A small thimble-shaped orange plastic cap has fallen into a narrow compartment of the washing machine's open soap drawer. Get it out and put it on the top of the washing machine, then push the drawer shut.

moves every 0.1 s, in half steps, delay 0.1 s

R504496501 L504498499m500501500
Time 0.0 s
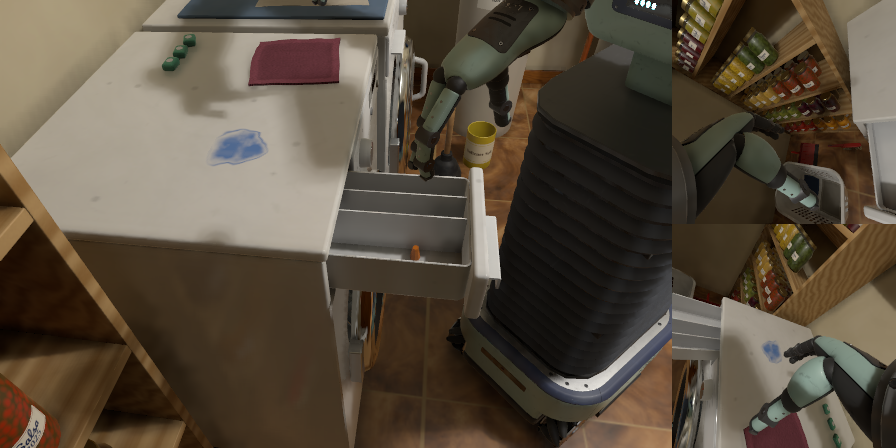C547 R497570433500600500419500442081t513490603i518589604m503590605e545508513 L520567338500600500581500558081t513510603i518411604m503411605e597544307

L503502503500502500500t500494501i500506501m500506500
L501512509502506501500t500489501i500511501m500512500
L500524517502512501500t500488501i500512501m500512500
L500536523504518501500t500488500i500511500m500512500
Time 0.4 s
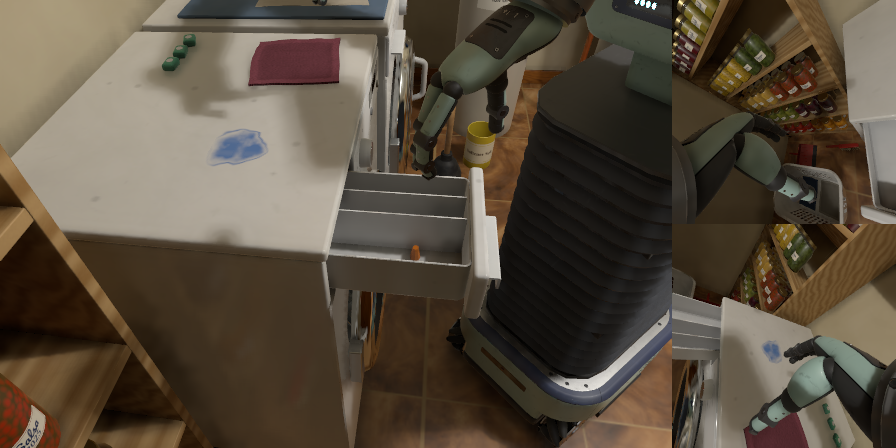C547 R497570433500600500419500442081t513490603i518589604m503590605e545508513 L520570339500600501583500555070t513502605i518420606m503419605e597545307

L500546530504522501500t500489500i500511500m500512500
L499552532504524501500t500488500i500510500m500512500
L498556533506526502500t500488500i500511500m500512500
L498556535506526502500t500489500i500511500m500511500
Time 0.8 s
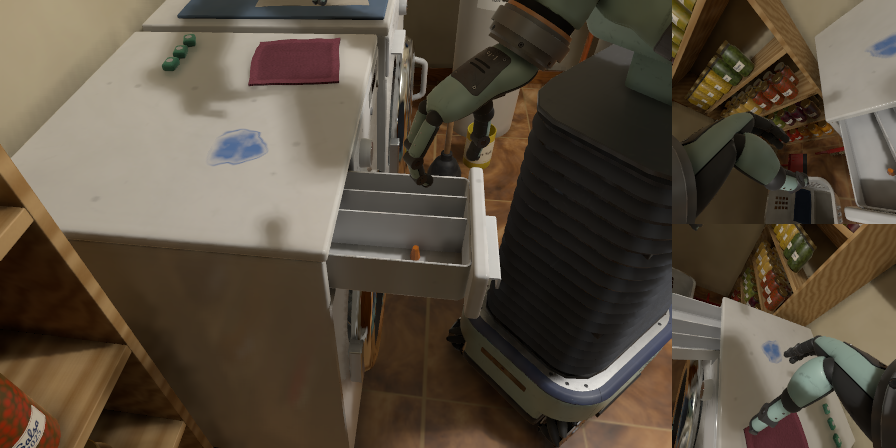C547 R497570433500600500419500442081t513490603i518589604m503590605e545508513 L519581346500600503591499540043t513489605i518433606m503434605e596555307

L498556535506526502500t500492500i500506500m500505500
L498554535506526502500t500497500i500504500m500504500
L499552532506526502500i500503500m500501500
L498550529506526502500t500495499i500506499m500503499
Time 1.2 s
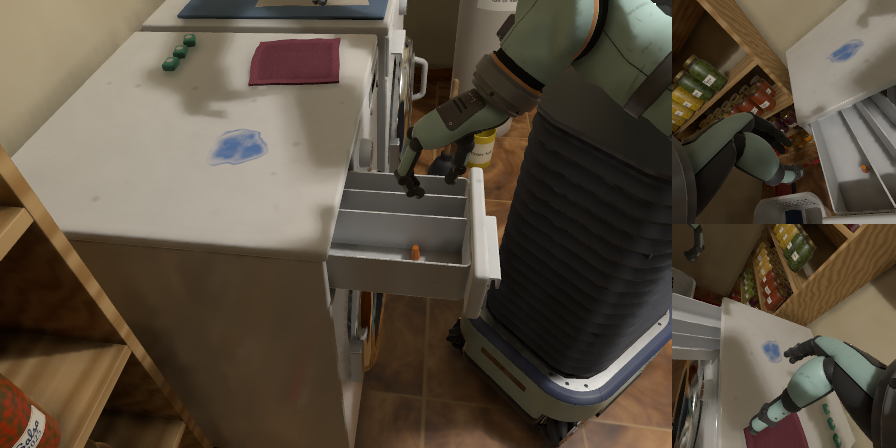C547 R497570433500600500419500442081t513490603i518589604m503590605e545508513 L518594354500600507598499521026t513480605i518441606m504442605e597567309

L499546525504526501500t500499500i500501500m500501500
L499544525504526501500i500499500e505548515
L499544525506526502500t500501500m500499500
L499548525506524500500
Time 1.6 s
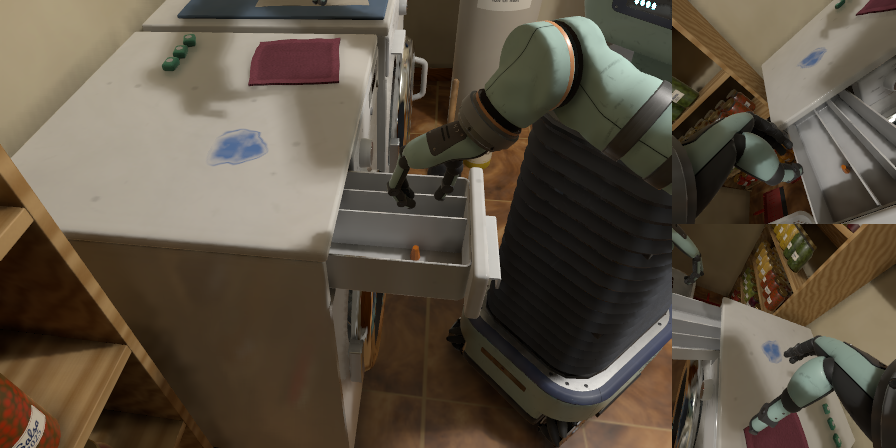C547 R497570433500600500419500442081t513490603i518589604m503590605e545508513 L517605360501599511600499501023t513479605i518443605m504443605e598577311

L500550523504518499500
L501550522502514501500
L501540515501512503500
L503528510502508501500
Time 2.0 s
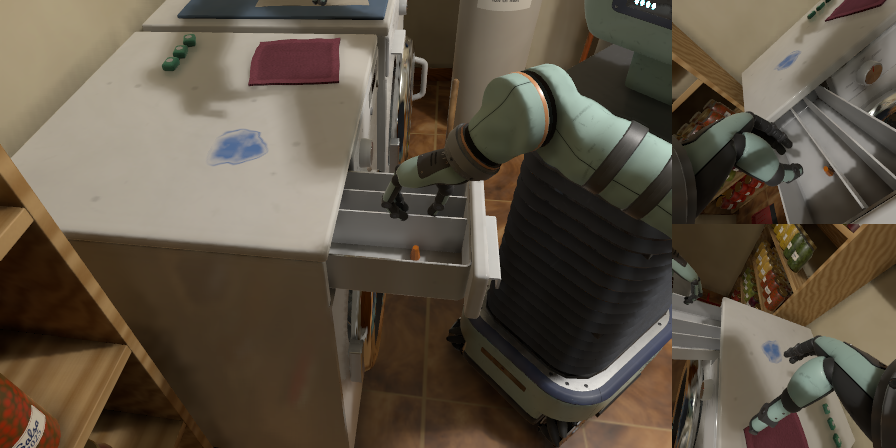C547 R497570433500600500419500442081t513490603i518589604m503590605e545508513 L516617365502599513599499487024t513479604i518443606m504442605e599585315

L505516504502506501500
hold
hold
hold
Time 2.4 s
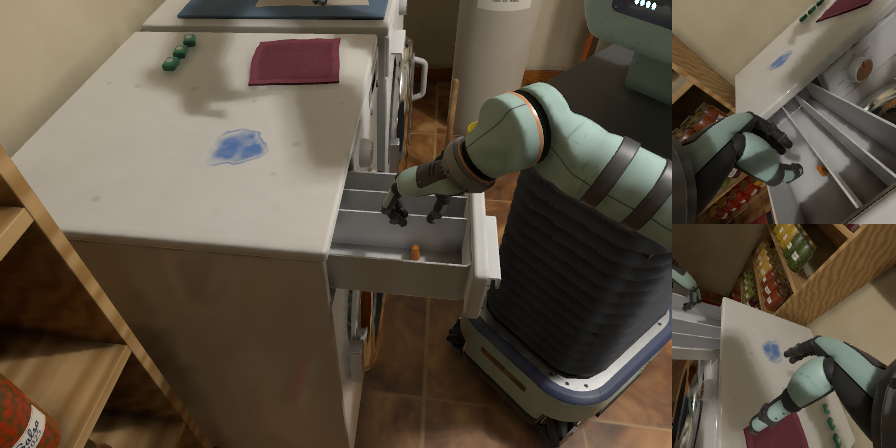C547 R497570433500600500419500442081t513490603i518589604m503590605e545508513 L516620366502599514599500483024t513479604i518443606m504442605e600588316

hold
hold
hold
L503494499
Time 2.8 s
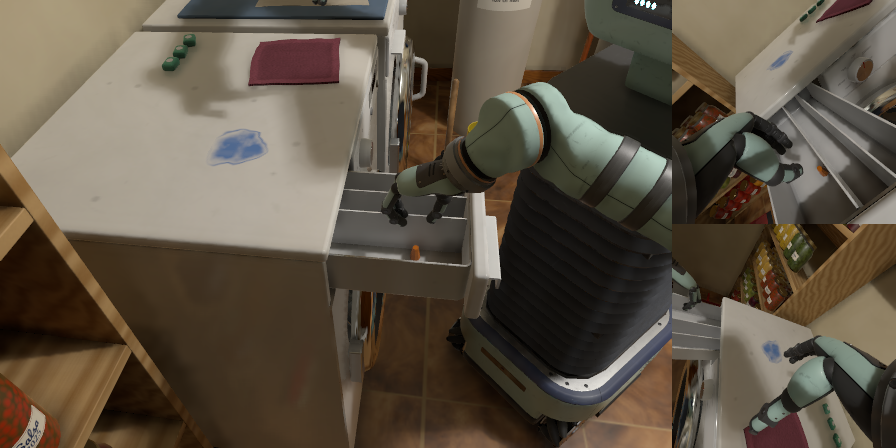C547 R497570433500600500419500442081t513490603i518589604m503590605e545508513 L516620366502599514599500483024t513479604i518443606m504442605e600588316

L504494499
hold
hold
L503496499
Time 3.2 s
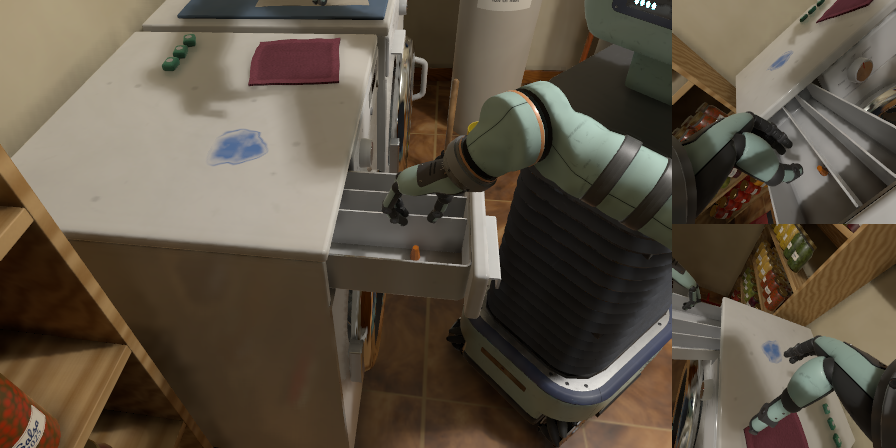C547 R497570433500600500419500442081t513490603i518589604m503590605e545508513 L517619366502599514599500484024t513479604i518443606m504442605e600588315

hold
L504506501
L503524503
L504544506
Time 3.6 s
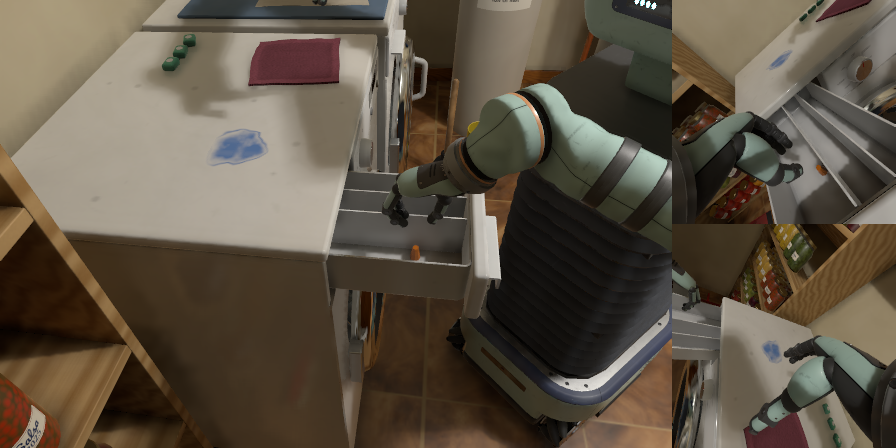C547 R497570433500600500419500442081t513490603i518589604m503590605e545508513 L517621366502599514599500483024t513479604i518443606m504442605e600589316

L505562508500498500500
L504564508
L504554508
L504542508
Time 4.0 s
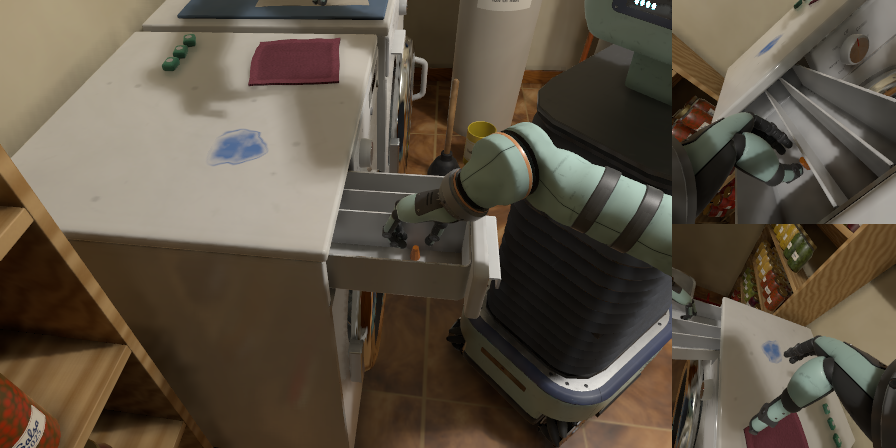C547 R497570433500600500419500442081t513490603i518589604m503590605e545508513 L517634368503599514599500484024t513479604i518443606m504442605e602595319

L502530505
L504518501
hold
hold
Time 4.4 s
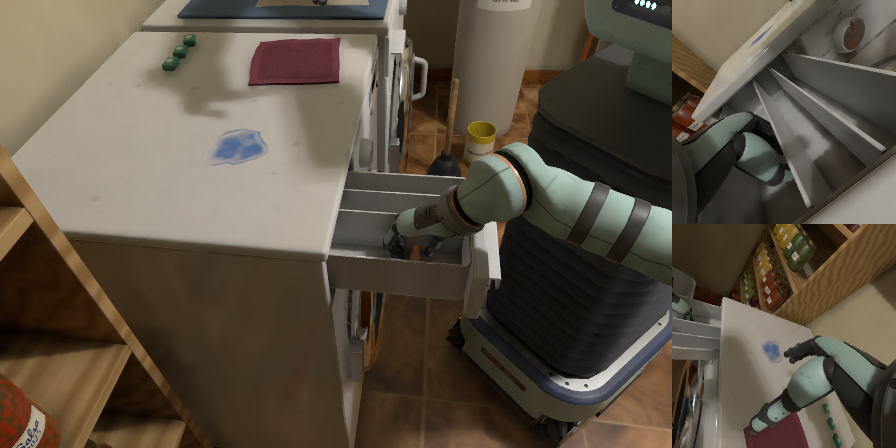C547 R497570433500600500419500442081t513490603i518589604m503590605e545508513 L517641369502599514599500484024t513479604i518443606m504442605e603599321

hold
Lt500495500i500506500m500504500
hold
Lt500495500i500506500m500504500
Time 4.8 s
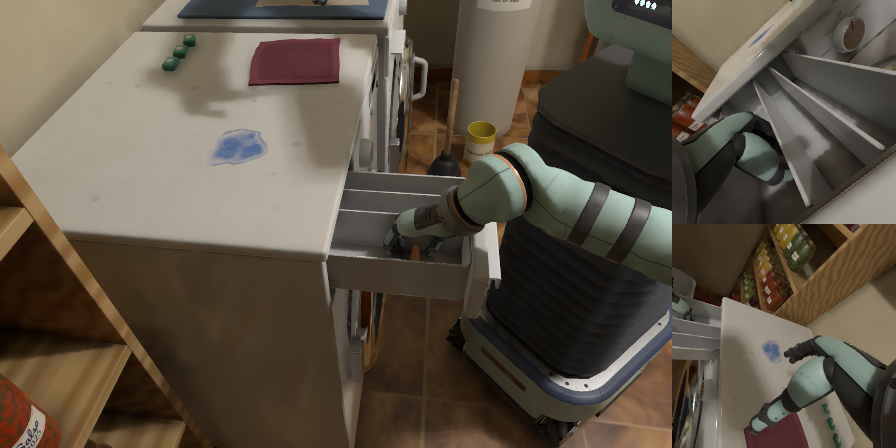C547 R497570433500600500419500442081t513490603i518589604m503590605e545508513 L517641369502599514599500484020t513477604i518445606m504444605e603599321

Lt500496500i500506500m500504500
Lt500496500i500505500m500504500
Lt500496500m500504500
Lt500501500m500505500
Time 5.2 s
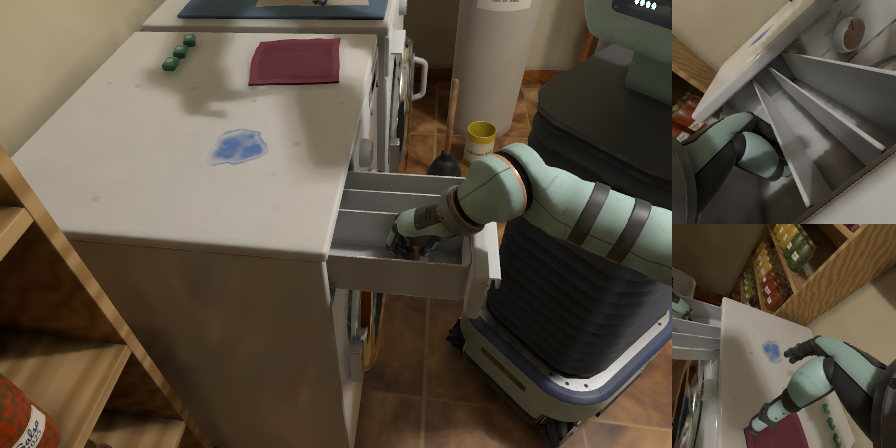C547 R497570433500600500419500442081t513490603i518589604m503590605e545508513 L517641369502599514599500484010t513472605i518451606m504449605e603599321

Lt500498499i500504499m500500499
Lt501492497i499507497m500500499
Lt501486495i499510496m500501498
Lt502485495i499510496m500503499
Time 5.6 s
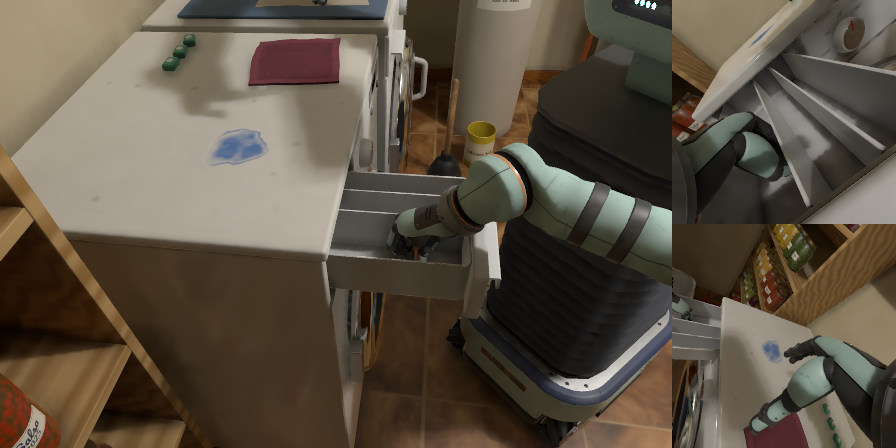C547 R497570433500600500419500442081t513490603i518589604m503590605e545508513 L517641369502599514599500484005t513470604i517454605m504451604e603599321

Lt502488496i500508497
Lm500505499
L502498501t501493498i500503499
Lt500494498
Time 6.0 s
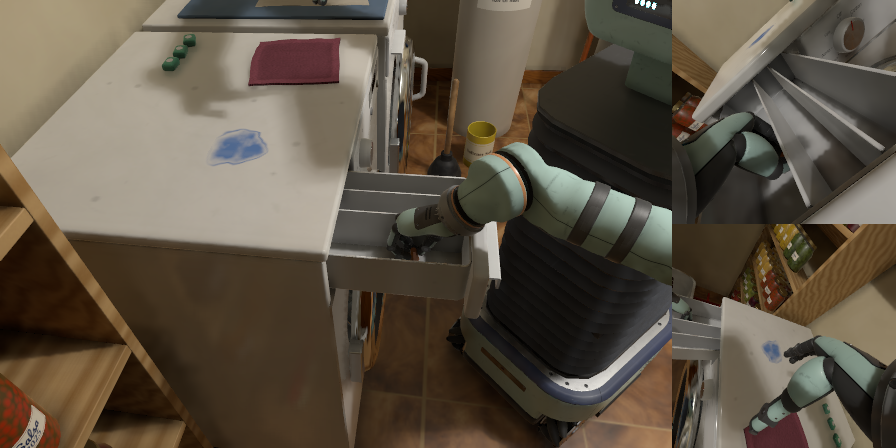C547 R497570433500600500419500442081t513490603i518589604m503590605e545508513 L517641369502599514599500484001t513467603i518458604m503450605e603599321

Lm501505498
L503496499t500491497i499505498m501506497
L503482497t501489496
L502464494
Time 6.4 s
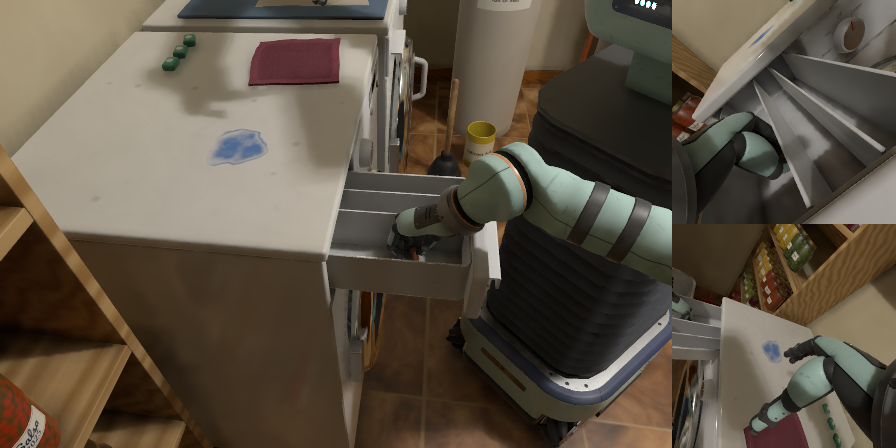C547 R497570433500600500419500442081t513490603i518589604m503590605e545508513 L517640369502599514599500484001t513468603i518458604m503451605e603599321

L501446492501500503500i500505498m500507497
L501428492501500504500
L500412489502500507500
L493404489502500507500
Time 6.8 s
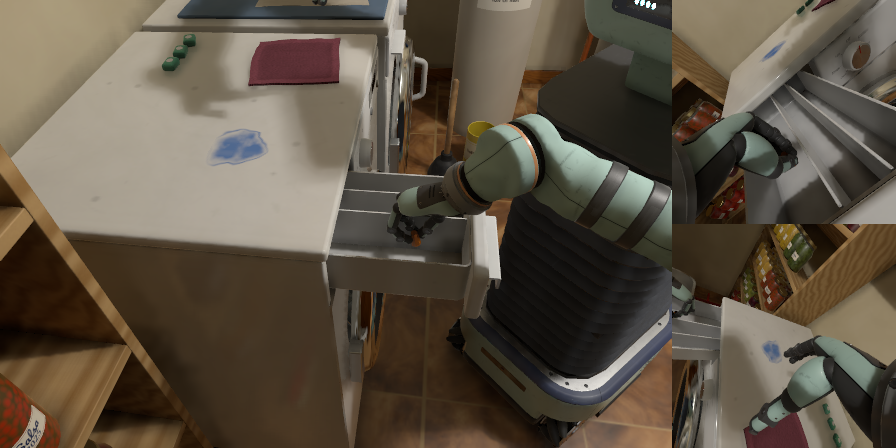C547 R497570433500600500419500442081t513490603i518589604m503590605e545508513 L517627367500599514599502484000t514466603i518459604m503451605e602594318

L474410497502502507500t500490497i499506498
L450424507501500509500
L429450519501500509500
L414474526501500509500
